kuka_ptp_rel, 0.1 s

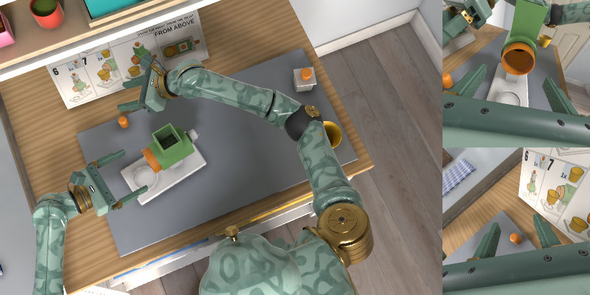R joints 69 28 -52 80 89 -58 11, 678 -76 987, 52 66 -55, 70 -69 -16, 57. L joints 54 32 -44 93 135 -72 138, 504 26 993, -7 -96 -25, -100 7 0, 97. Torso joints 288. Base. Camera 109 57 2292, 23 -18 -96, -61 -79 0

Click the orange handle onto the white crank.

R: PTP_REL {A1 0.72, A2 -0.45, A3 -1.86, A4 0.00, A5 0.38, A6 -3.20, A7 -1.00}
